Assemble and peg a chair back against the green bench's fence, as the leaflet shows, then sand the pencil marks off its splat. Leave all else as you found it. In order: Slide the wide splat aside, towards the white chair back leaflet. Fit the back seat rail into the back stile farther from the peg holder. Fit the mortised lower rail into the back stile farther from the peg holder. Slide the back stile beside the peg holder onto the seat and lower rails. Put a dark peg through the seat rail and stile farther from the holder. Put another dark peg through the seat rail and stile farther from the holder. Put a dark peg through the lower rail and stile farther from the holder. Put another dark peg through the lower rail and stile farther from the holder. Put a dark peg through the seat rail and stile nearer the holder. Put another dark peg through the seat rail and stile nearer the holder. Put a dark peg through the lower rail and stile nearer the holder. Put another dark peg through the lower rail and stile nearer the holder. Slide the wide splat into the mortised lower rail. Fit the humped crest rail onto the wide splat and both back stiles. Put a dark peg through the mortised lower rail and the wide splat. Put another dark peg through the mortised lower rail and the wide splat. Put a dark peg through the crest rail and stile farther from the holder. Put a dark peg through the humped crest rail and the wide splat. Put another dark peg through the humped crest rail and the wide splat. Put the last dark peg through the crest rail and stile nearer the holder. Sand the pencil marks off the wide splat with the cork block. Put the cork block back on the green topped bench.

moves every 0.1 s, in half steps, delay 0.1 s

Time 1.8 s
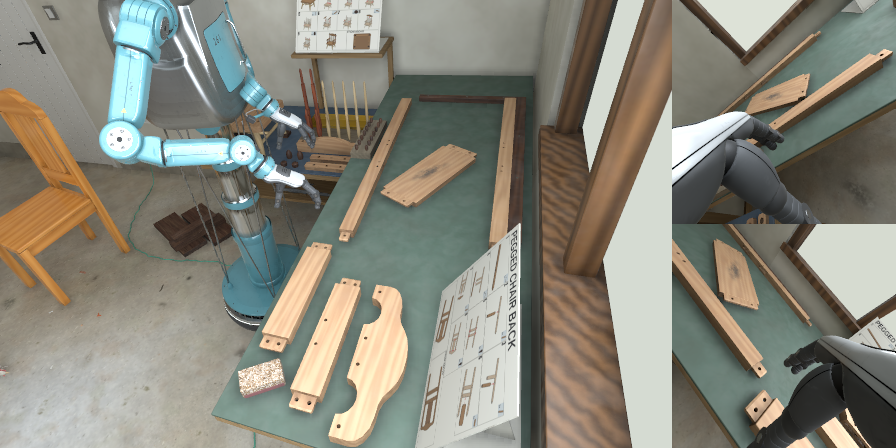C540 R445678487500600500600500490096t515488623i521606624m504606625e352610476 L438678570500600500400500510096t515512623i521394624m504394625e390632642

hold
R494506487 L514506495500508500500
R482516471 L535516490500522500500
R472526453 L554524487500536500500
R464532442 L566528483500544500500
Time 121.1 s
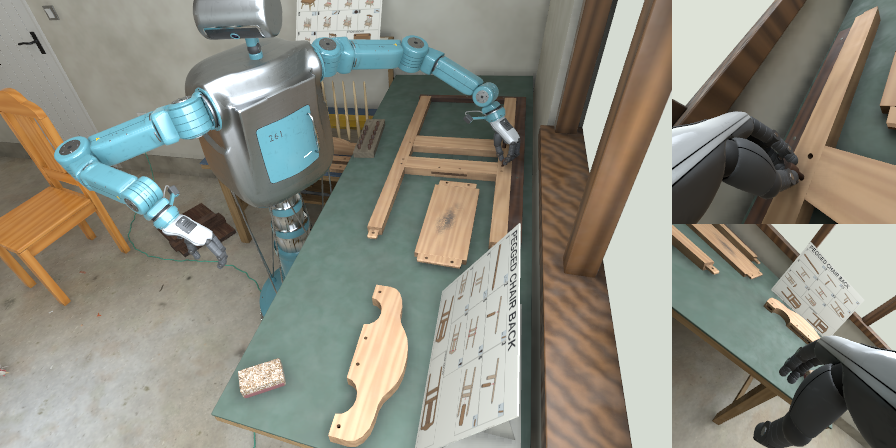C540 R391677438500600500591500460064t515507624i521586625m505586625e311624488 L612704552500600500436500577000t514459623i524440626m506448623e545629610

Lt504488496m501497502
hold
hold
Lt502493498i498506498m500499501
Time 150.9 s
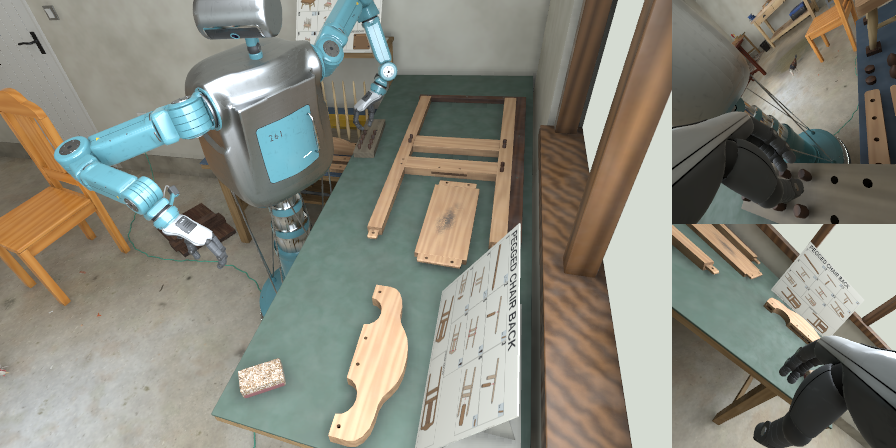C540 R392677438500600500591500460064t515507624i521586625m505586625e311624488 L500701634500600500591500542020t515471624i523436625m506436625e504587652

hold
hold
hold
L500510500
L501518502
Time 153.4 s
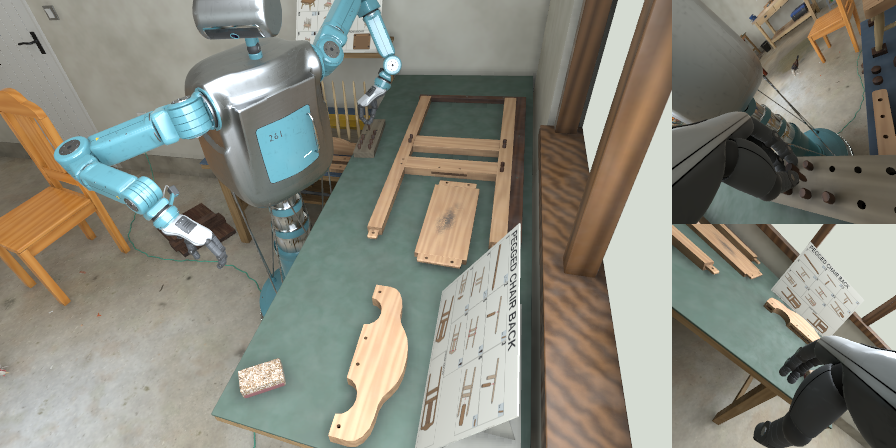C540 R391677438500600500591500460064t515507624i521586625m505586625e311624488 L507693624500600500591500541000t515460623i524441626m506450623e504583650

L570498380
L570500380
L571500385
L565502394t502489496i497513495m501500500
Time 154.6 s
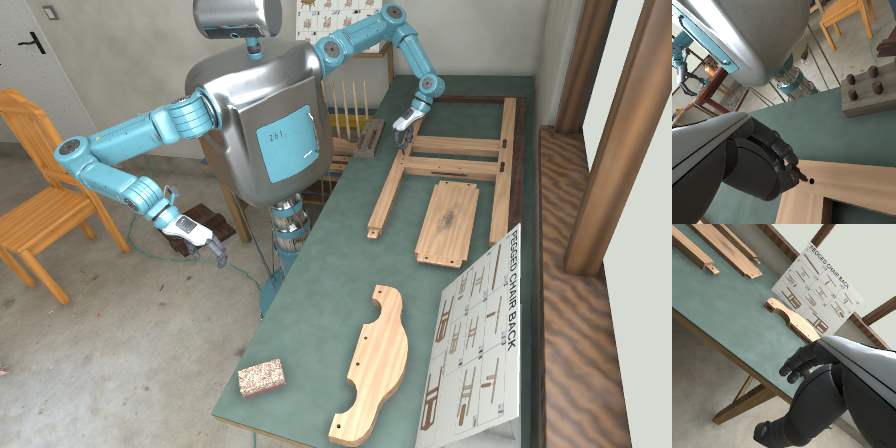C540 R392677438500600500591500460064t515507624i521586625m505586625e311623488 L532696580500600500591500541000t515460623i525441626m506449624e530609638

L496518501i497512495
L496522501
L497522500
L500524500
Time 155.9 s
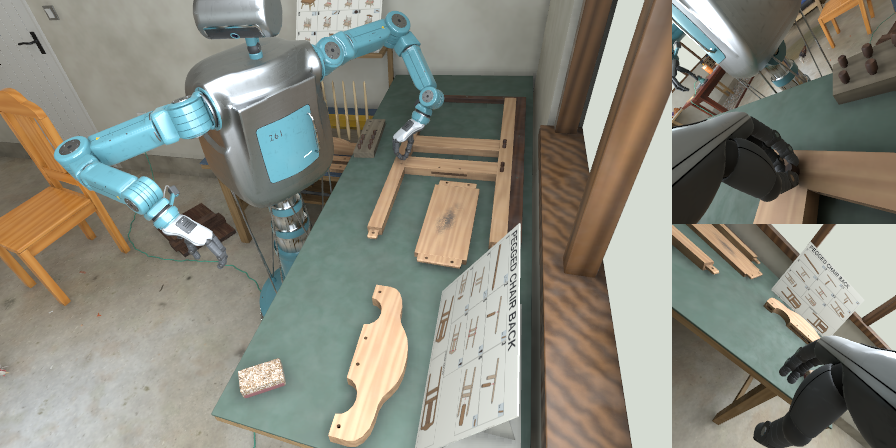C540 R392677438500600500591500460064t515507624i521586625m505586625e311623488 L532707580500600500591500541000t514461623i525442625m506449624e533615636

Lt500501500i500499500m500499500
Lt500501500m500498500
Lt500501500i500498500m500497500
Lt500502500i500498500m500496501
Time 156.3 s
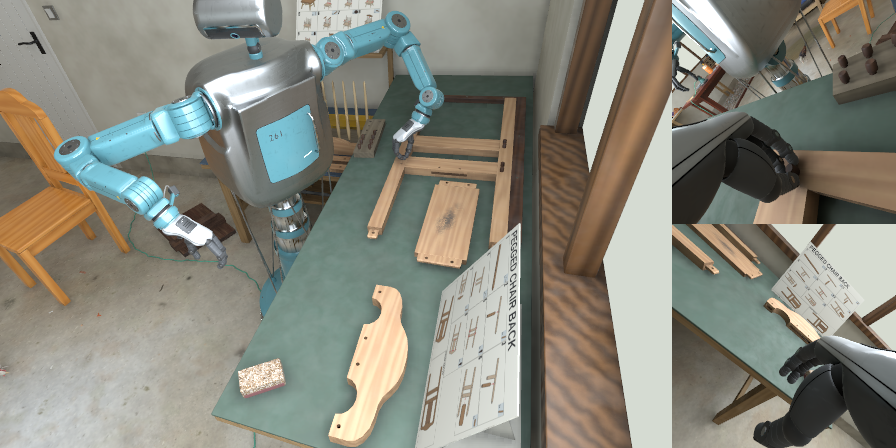C540 R392677438500600500591500460064t515507624i521586625m505586625e311623488 L532707580500600500591500541003t514463624i525441625m506450623e533615636

Lt500506500i500494500m500490501
Lt501508500i499494500m501486501
Lm501486501
Lt501503501i499497500m501494501
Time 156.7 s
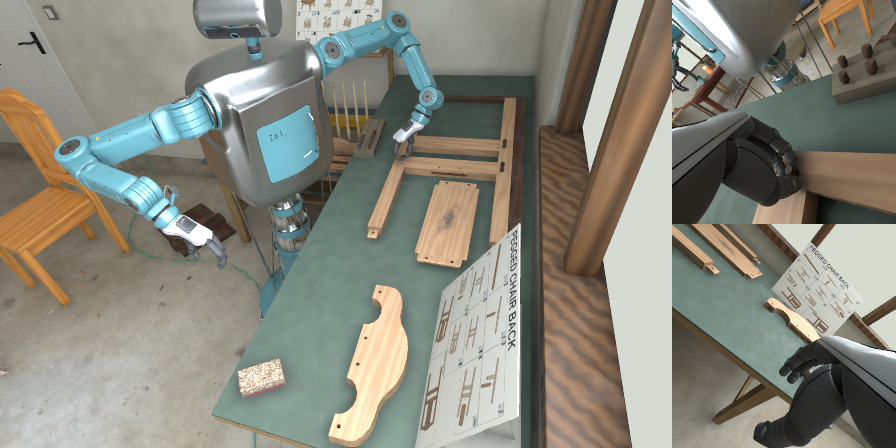C540 R392677438500600500591500460064t515507624i521586625m505586625e311623488 L532707580500600500591500541014t514467624i525436625m506441624e533615636

L500496500i499499500m500500501
L500470503
L495446511t500499500m499500500
L479452544t501500500i500502500m500501500
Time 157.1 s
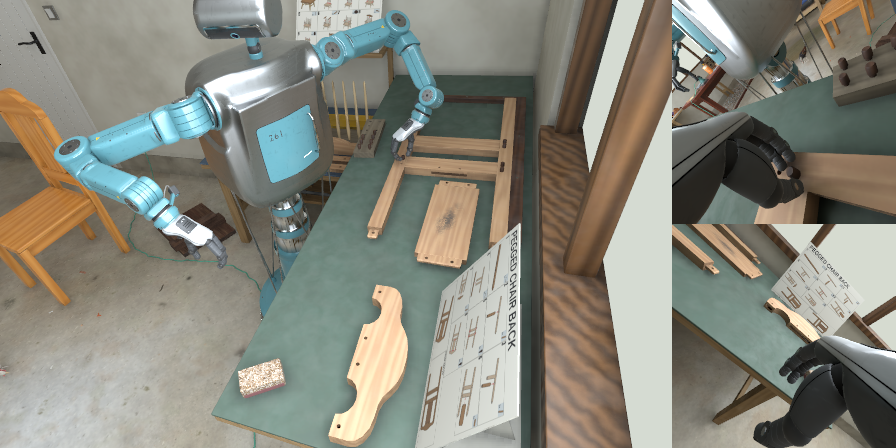C540 R392677438500600500591500460064t515507624i521586625m505586625e311623488 L532705580500600500591500541022t515471624i524433625m506435625e532613636

L464472581
L454488605
L451496615
L449500616
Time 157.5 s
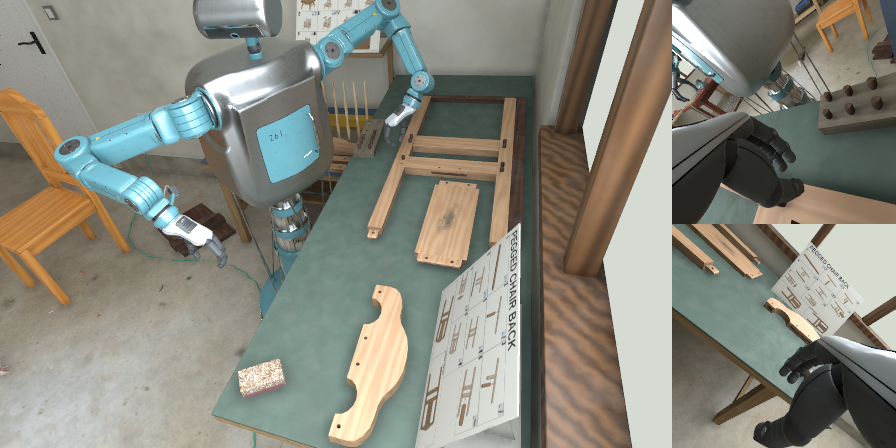C540 R392677438500600500591500460064t515507624i521586625m505586625e311623488 L526698595500600500591500541020t516471624i524435625m506436625e524599643

L451500615t499500500
L451498612
L455502603
L466516577
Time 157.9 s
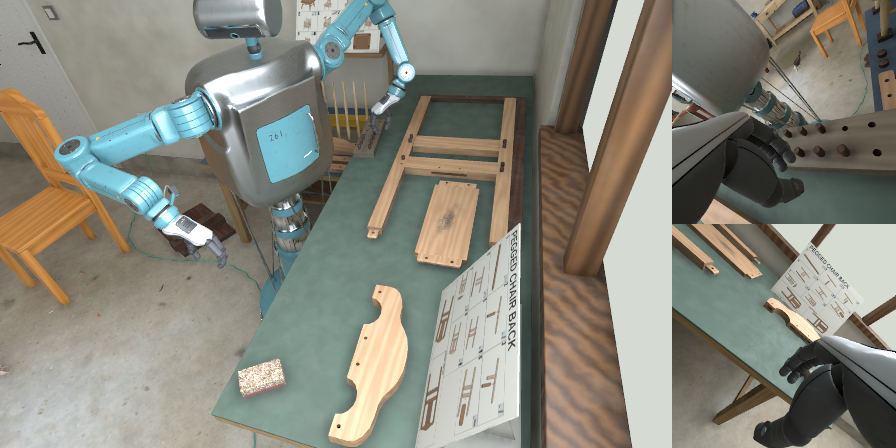C540 R392677438500600500591500460064t515507624i521586625m505586625e311623488 L515698619500600499591500542020t515471624i524435625m506436625e513588647

L478530549
L492524523
hold
hold
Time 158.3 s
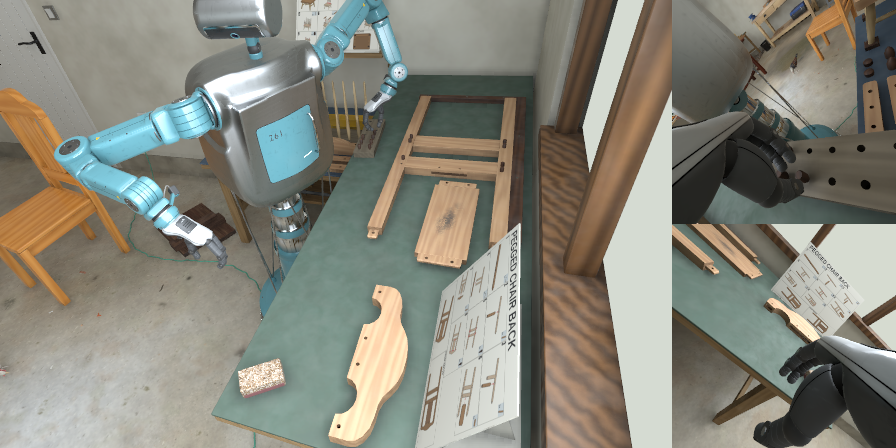C540 R392677438500600500591500460064t515507624i521586625m505586625e311623488 L510702631500600499591500542020t515471624i524435625m506436625e511589649

L499500498
L500502500
L500510500
L502518499
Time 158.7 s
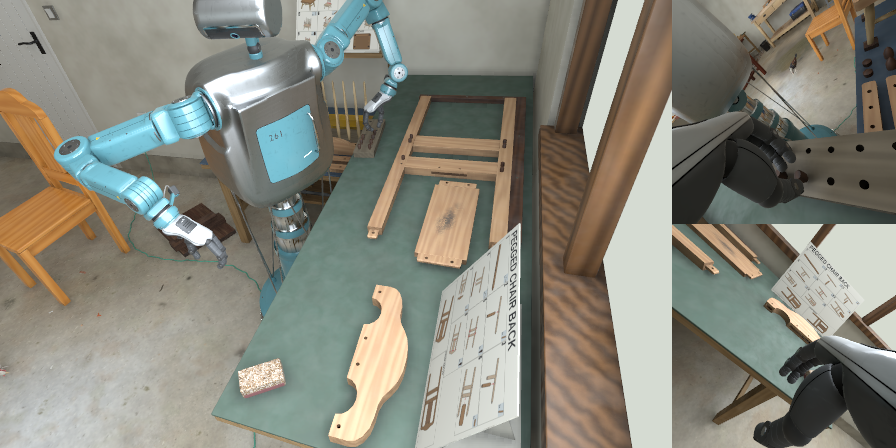C540 R392677438500600500591500460064t515507624i521586625m505586625e311623488 L510702631500600500591500541020t515471624i524435625m506436625e511589649

L502522499
L500520500t500497500i500502500m500503500
L500512500t500495500i500504500m500505500
Lt500495500i500504500
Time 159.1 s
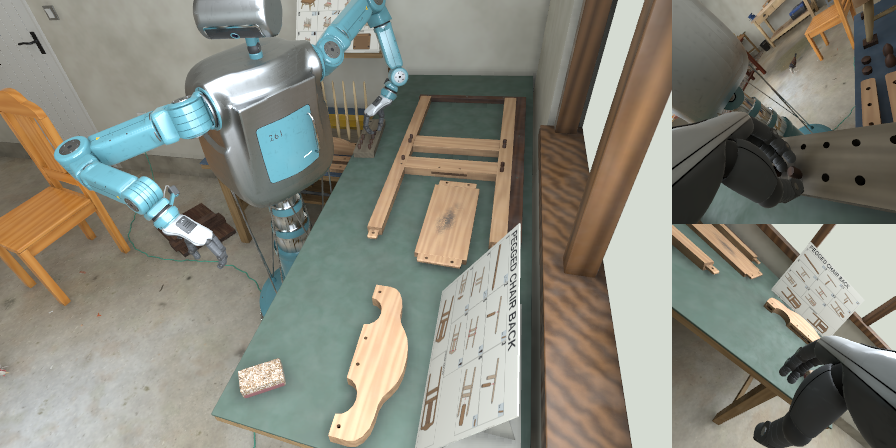C540 R392677438500600500591500460064t515507624i521586625m505586625e311623488 L510706631500600500591500541019t515470624i524436625m506437625e514592649

Lt500495500i500505500m500505500
Lt500495500i500505500m500505500
Lt500495500i500505500m500505500
Lt500500499i500501500m500505500
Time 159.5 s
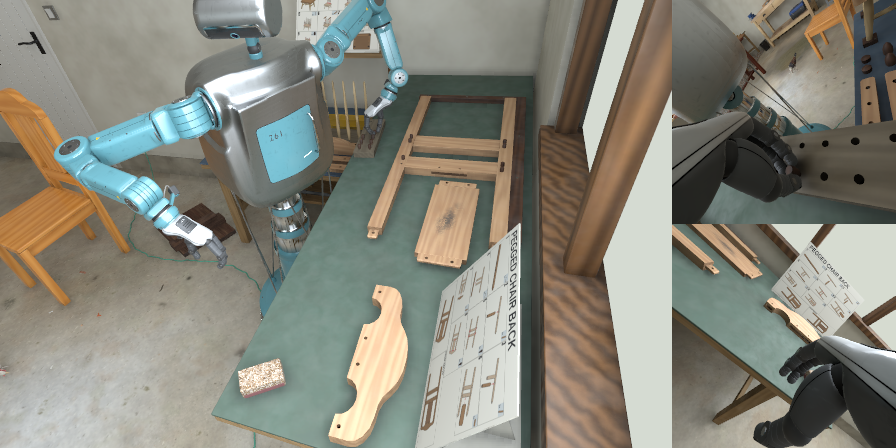C540 R392677438500600500591500460064t515507624i521586625m505586625e311623488 L510707631500600500591500541008t515465625i524441625m506443625e514593649

Lt501495498i500502499m500501499
Lt501489496i499504498m500503498
Lt502485495i499506498m499504497
L500498500t501489497i499505498m499504498
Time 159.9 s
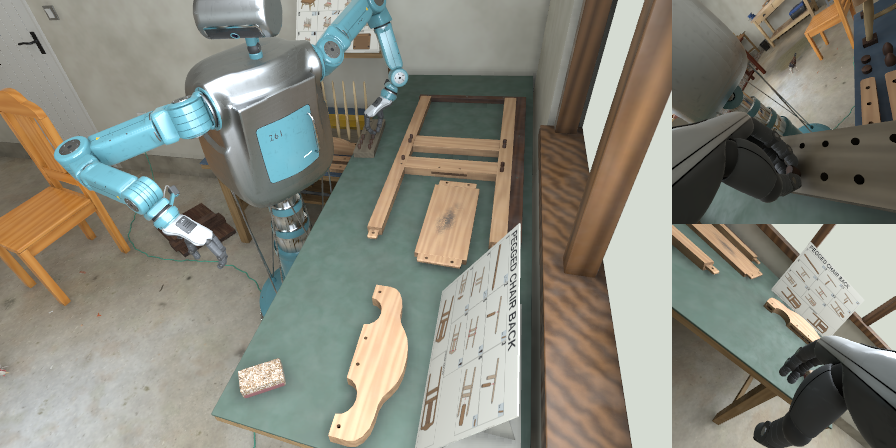C540 R392677438500600500591500460064t515507624i521586625m505586625e311623488 L510707631500600500591500541005t515464624i524442625m507445625e514592649

L500482500i499506498
L499462498i498507497
L502442496t501491497i498508497
L505436487t502490497i498509497
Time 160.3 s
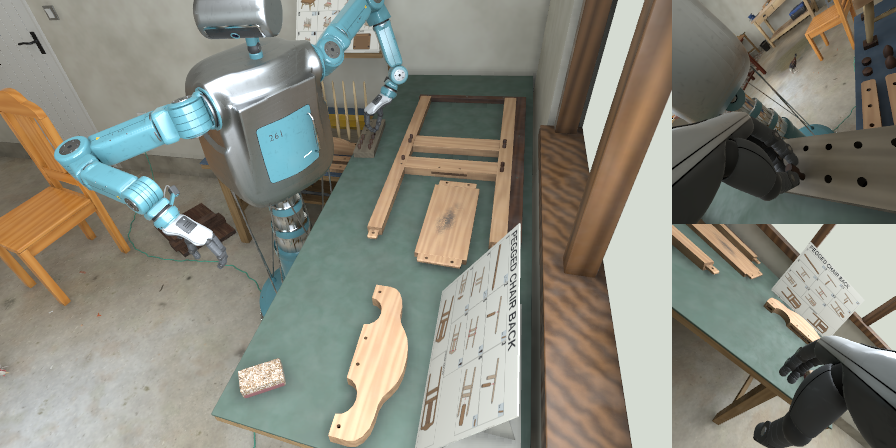C540 R392677438500600500591500460064t515507624i521586625m505586625e311623488 L510703631500600500591500541002t515461624i525441625m506447624e512589649

L518454449
L533478404t502488496i498510497m500503499
L542494378t502487495m500504498
L544498371i497511496
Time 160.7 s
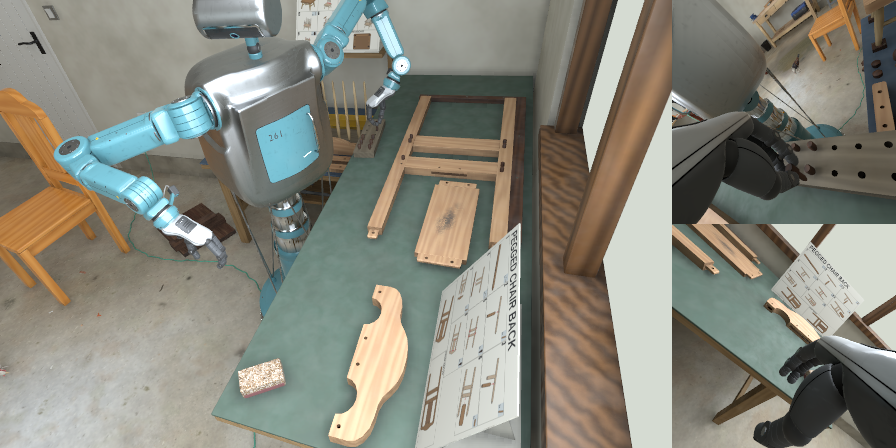C540 R391677438500600500591500460064t515507624i521586625m505586625e311623488 L514693620500600500591500541002t514461624i525441625m506447624e510584648

L543498370t503487495
L543498370499500498500
L542500375
L541504384
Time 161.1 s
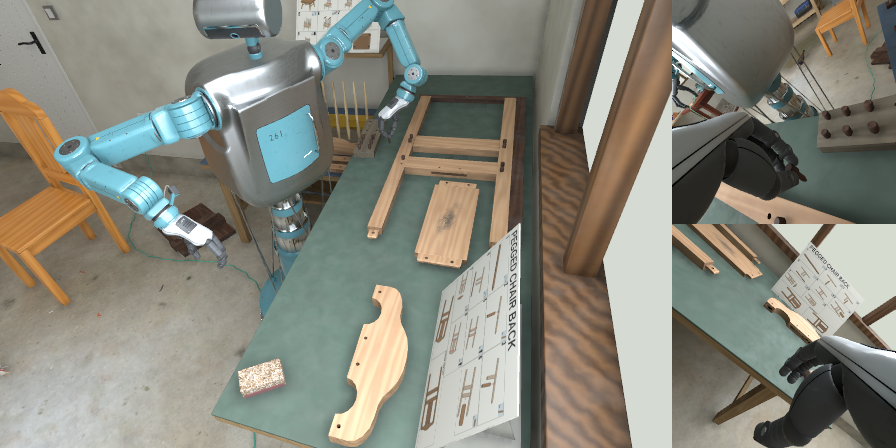C540 R392677438500600500591500460064t515507624i521586625m505586625e311623488 L523693593500600500591500541001t514460623i524441626m506447624e522596643

L530516411
L519528443
L509522474
hold
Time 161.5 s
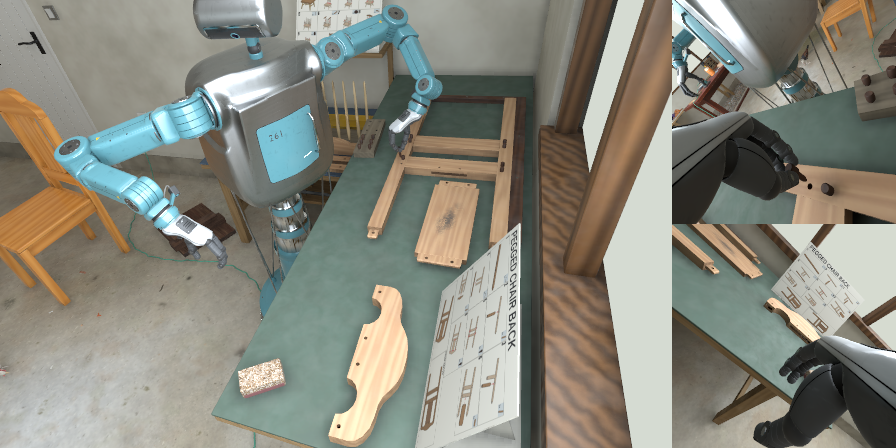C540 R392677438500600500591500460064t515507624i521586625m505586625e311623488 L529696573500600500591500541001t514460623i524441626m506447624e532611636

L500500500
Li497512495m500503499
L500502500
L500508503
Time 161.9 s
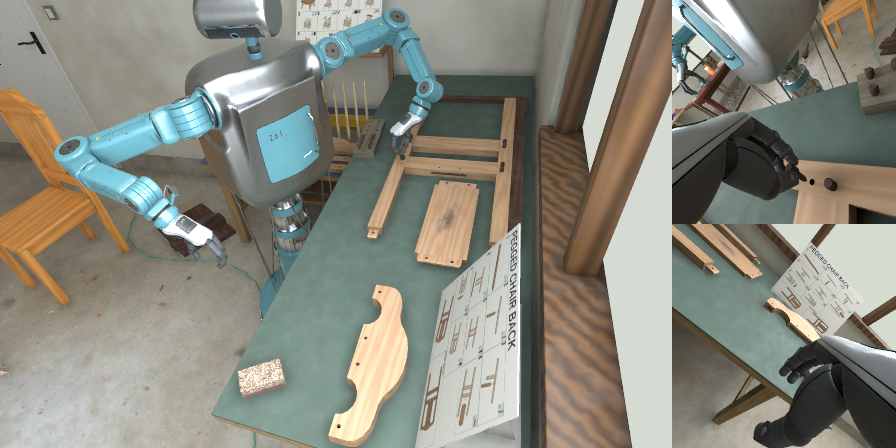C540 R392677438500600500591500460064t515507624i521586625m505586625e311623488 L530697572500600500591500541001t514460623i524441626m506447624e533613636

L498516504
L497520502
L498522501
L500524500
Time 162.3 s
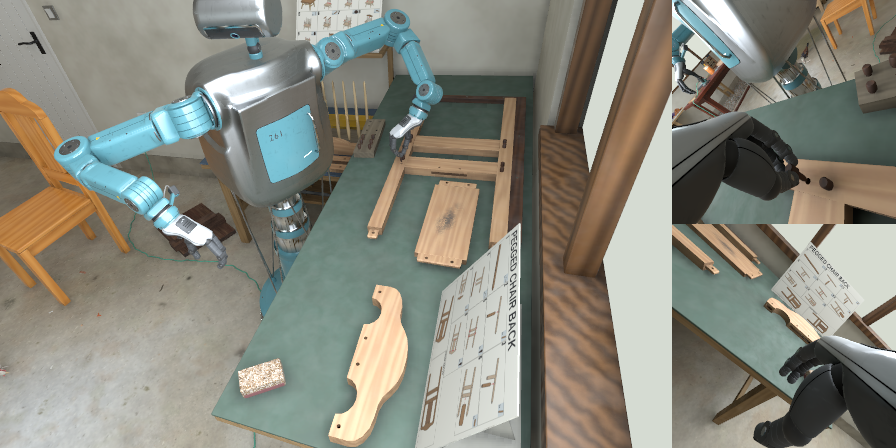C540 R392677438500600500591500460064t515507624i521586625m505586625e311623488 L529700573500600500591500541001t514460624i524441625m506448624e533614635

L502528499
L502528499
L502526499
L500516500t504487496i498513496m501502500
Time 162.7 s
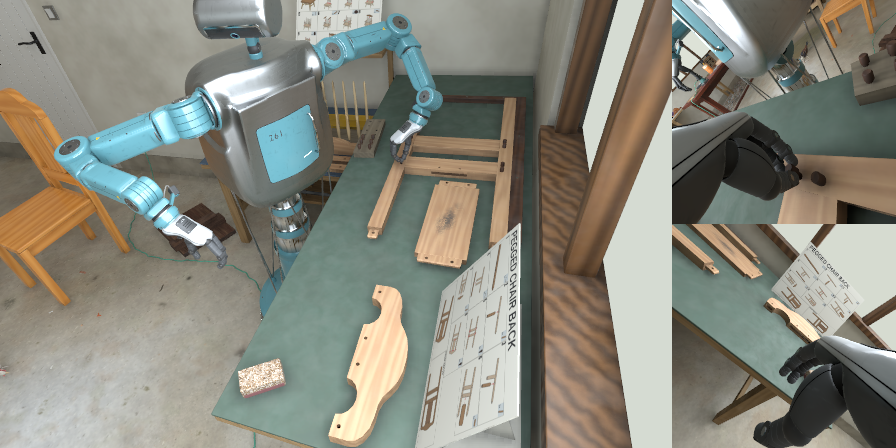C540 R392677438500600500591500460064t515507624i521586625m505586625e311623488 L529705573500600500591500541001t514461624i524441625m506448624e534617634

L500506500
L498502501
hold
Lt502489496i497509496m500501499
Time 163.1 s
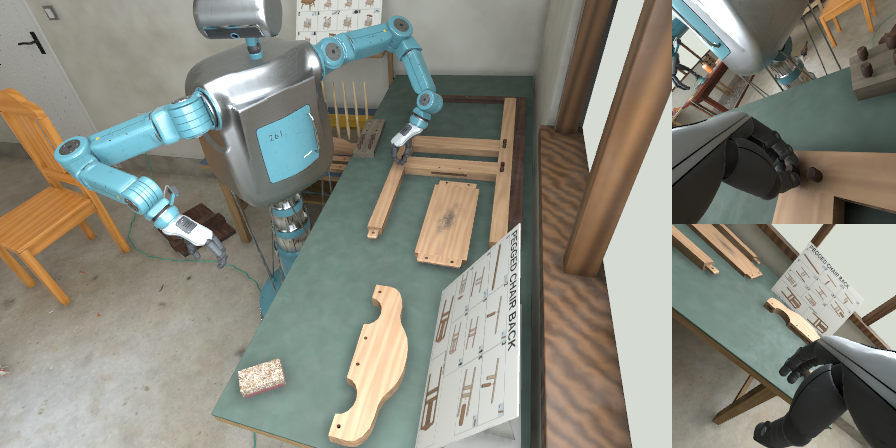C540 R392677438500600500591500460064t515507624i521586625m505586625e311623488 L530707572500600500591500541001t515462624i525443626m506448625e534618633

Lt501496499i499503499m500500499
Lt500501500i500499500m500499500
Lt500501500i500499500m500498500
Lt500502500i500498500m500497501
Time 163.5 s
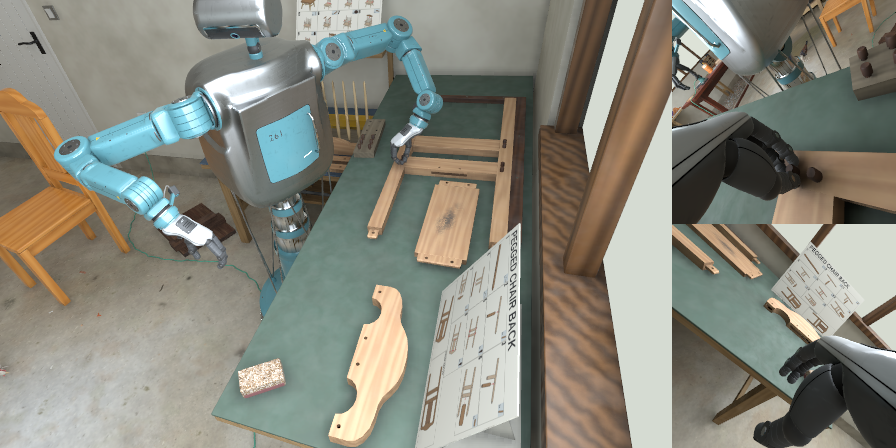C540 R392677438500600500591500460064t515507624i521586625m505586625e311623488 L530707572501600500591500541004t514463624i525442626m506448624e534618633

Lt500502500i500498500m500496501
Lt501505500i500494500m500491501
Lt501507500i500492500m500487501
Lt501507500i499492500m500488501
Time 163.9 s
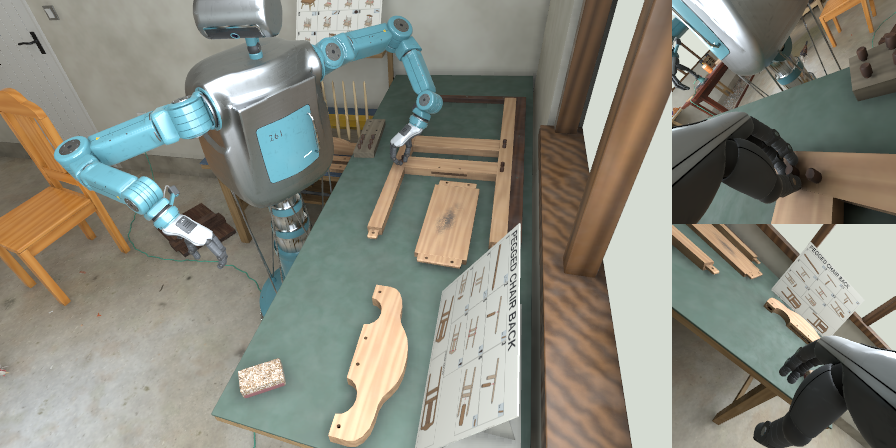C540 R392677438500600500591500460064t515507624i521586625m505586625e311623488 L530707573500600500591500541012t515467624i525438626m506442625e534618633

Lt500504500m500495501
L502496499i498497499
L500478500i499501500m500502500
L500460500t500499500i500504500
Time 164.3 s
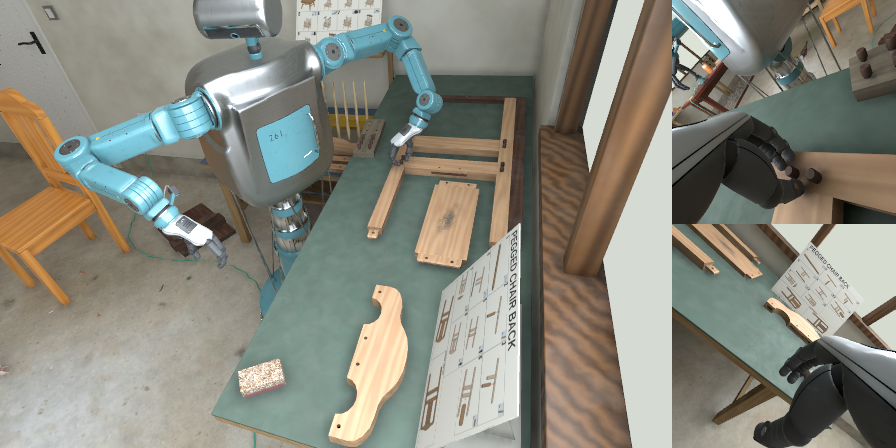C540 R392677438500600500591500460064t515507624i521586625m505586625e311623488 L530707573500600500591500541024t515472624i523432625m506434626e534618633

L500450500
L500454500
L500472500
hold
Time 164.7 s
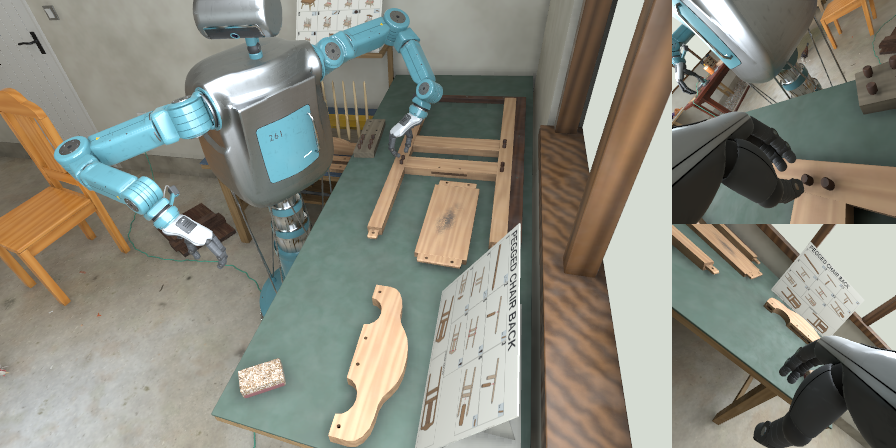C540 R392677438500600500591500460064t515507624i521586625m505586625e311623488 L530697573501600500591499541020t515471624i524436625m506435626e533613636

hold
hold
B502497497
B509487486
B518474472
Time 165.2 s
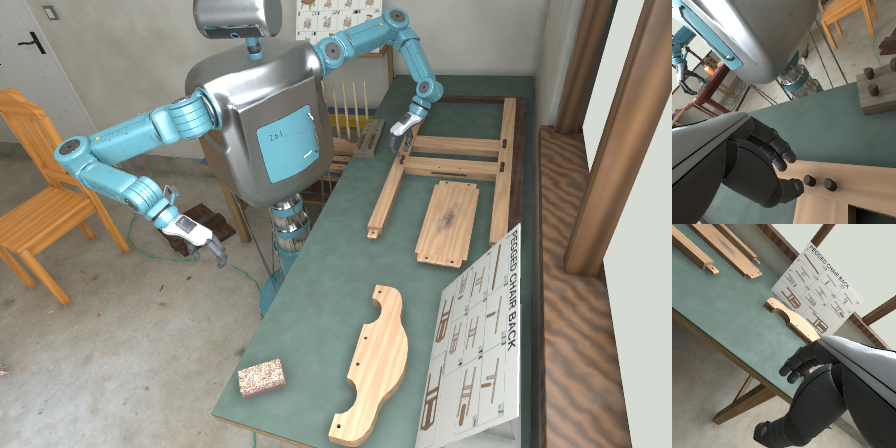C540 R391677438500600500591500459064t515507624i521586625m505586625e311623488 L529697572500600500591500541020t515471624i524436625m506435626e532612635

B525463461
B529458456
B528459457
B522467464
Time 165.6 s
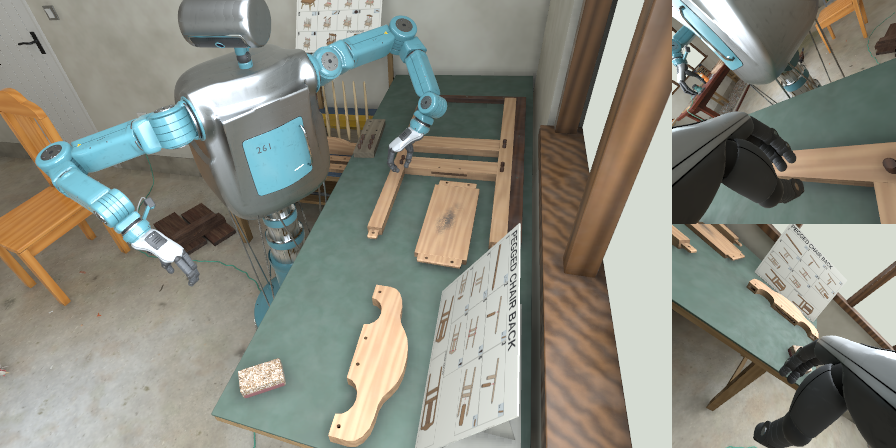C540 R373677424500600500586500450064t515507624i521586625m505586625e299623483 L525697543500600500595500531020t515471624i524436625m506435626e535612606

B514479477
B505492491
L503500505
hold
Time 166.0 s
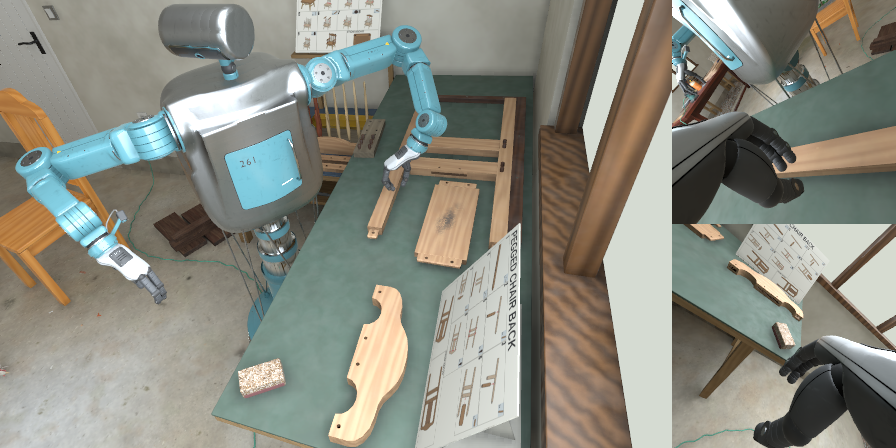C540 R360677416500600501582500443064t515507624i521586625m505586625e290623480 L520697522501600500597499523020t515471624i524436625m506435626e535612584

hold
hold
hold
hold
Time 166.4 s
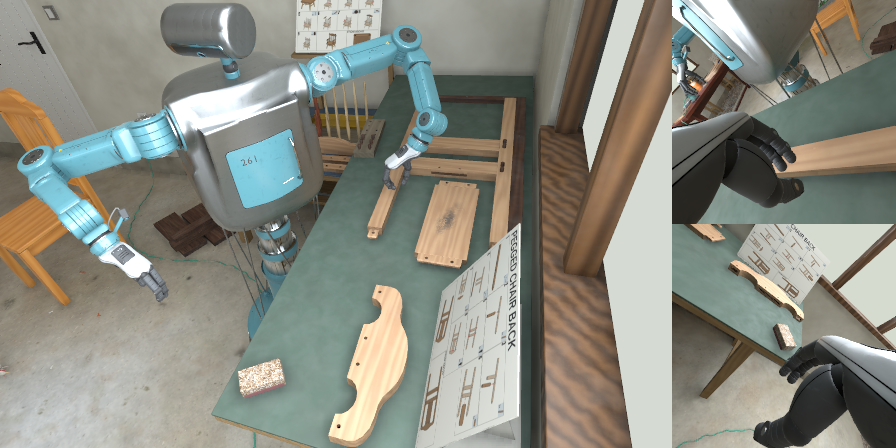C540 R360677417500600500582500443064t515507624i521586625m505586625e290623481 L521696524500600500597500524020t515471624i524436625m506435626e535612585

Li500499500
Lt500509502i501488501m500495501
Lt500531501i500465498m500477500
Lt500551492i499448489m499457495
